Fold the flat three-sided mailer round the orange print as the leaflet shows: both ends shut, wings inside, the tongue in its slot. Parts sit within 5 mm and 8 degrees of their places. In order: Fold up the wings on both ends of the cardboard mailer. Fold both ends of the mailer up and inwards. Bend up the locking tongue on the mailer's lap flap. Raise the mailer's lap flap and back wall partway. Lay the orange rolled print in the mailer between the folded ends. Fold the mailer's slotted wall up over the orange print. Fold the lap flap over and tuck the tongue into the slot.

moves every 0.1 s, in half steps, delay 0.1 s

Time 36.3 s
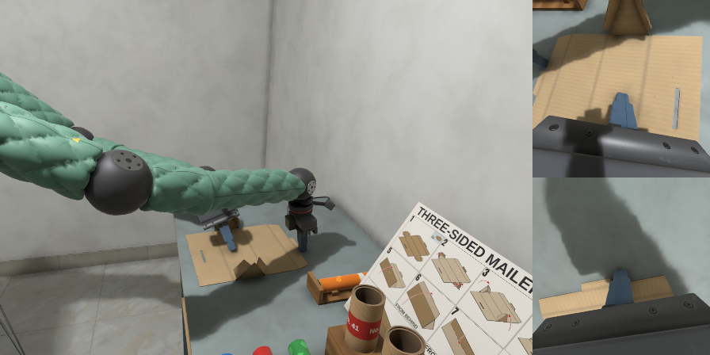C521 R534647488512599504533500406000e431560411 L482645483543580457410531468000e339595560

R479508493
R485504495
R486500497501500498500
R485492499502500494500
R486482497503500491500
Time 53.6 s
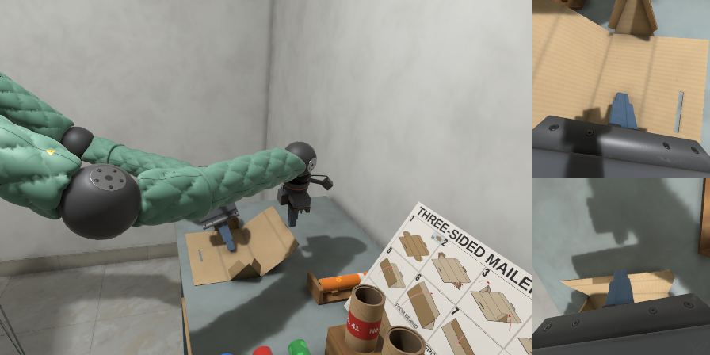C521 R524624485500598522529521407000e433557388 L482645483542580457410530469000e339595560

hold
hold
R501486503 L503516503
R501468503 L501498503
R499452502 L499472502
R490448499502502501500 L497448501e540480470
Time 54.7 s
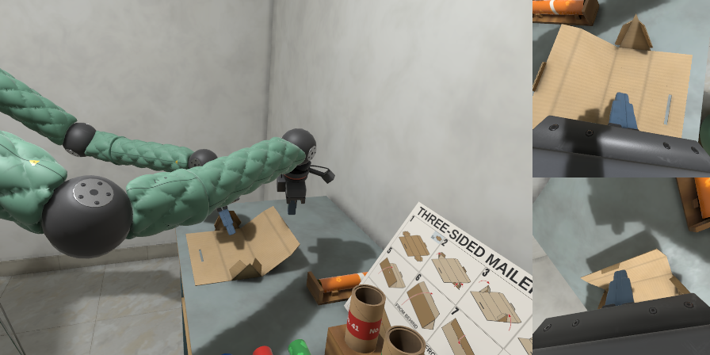C521 R522612480503595532499532405000e432557376 L482632483542581459410531469000e340592565

R493496472519554511510e470536442 L499468508
R497496471521556512506 L496466511499500502500
R501494473521556512504 L492466512
R509496474519554513500 L490472518499500504500
R517496476519556513508 L488474523497500503500
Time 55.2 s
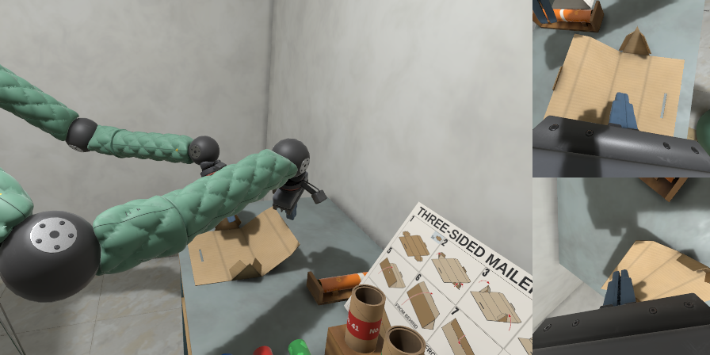C521 R522610472512588545451545425002e426564362 L481623485541581459410530469000e340589568

R524498479519556511500 L484480528496502505500
R529500478519556511514 L481486529496502505500
R535502480519554511500 L479492531495502507500
R538502482519554513506 L476498532495502507500e528494474
R540502482521556512500 L476500532495502507500e528496474
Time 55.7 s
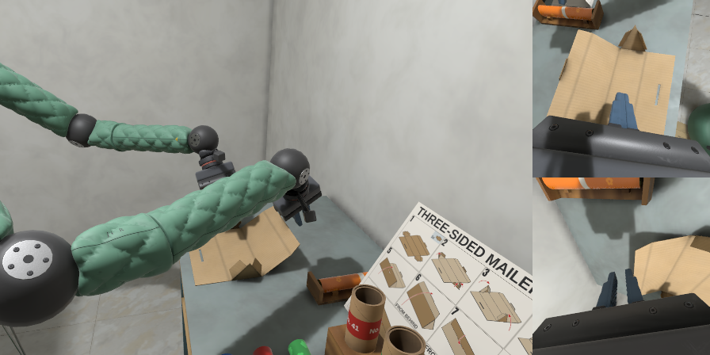C521 R530610465527582550419547466022e421568356 L477618492537582456408525469000e338587574

R542502483521556512506 L476502532495502507500e528494474
R541504481519556511500e487526512 L478500532497500508500
R543500481519556513505e491524520 L478502532497500508500
R541502481519554511500 L476502532495502507500
R543502479519556511506 L475504534495502507500
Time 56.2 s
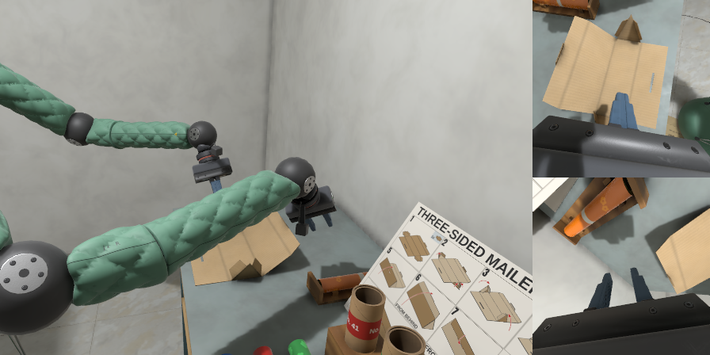C521 R542610460543577548410539519033e419573357 L471618500531583453407518469000e334587578

R542504479519556511500 L475502534495502507500
R542502479519556513506 L476502532495502509500
R542502479519556513500 L476502532495502509500
R541502481518554510506 L476504532495502507500
R542506477519556511500 L476504532495502507500
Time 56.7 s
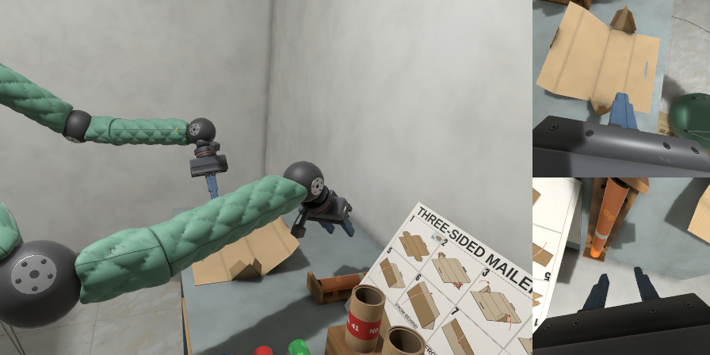C521 R554611454556575536428522566051e418577364 L466618508525583449405510470000e330586583

R537510479519554511506 L476502532495502507500
R538518477519556511500 L478502532497500508500
R535534480518552510500 L476502532497500508500
R526556486512540508500 L477500528495502507500
R513572494506522506500 L480502527496502505500
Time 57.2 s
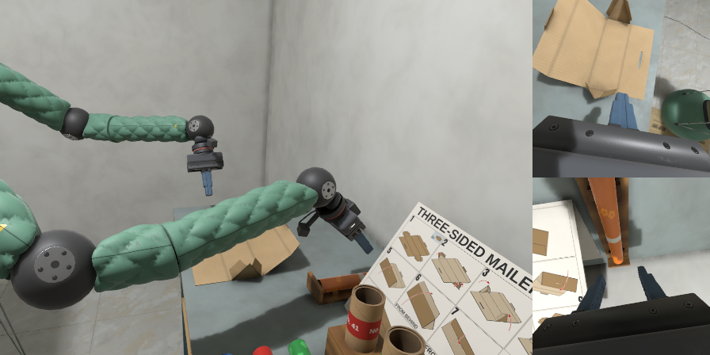C521 R564617448562576521466502594057e419579375 L460618516519582447404503471000e325585588

R503568497e511488523 L484502522498502506500
R499548497500502500500e513484511 L488502515
R497524497 L494500506
R495510502 L495502502
L497502503498500499500
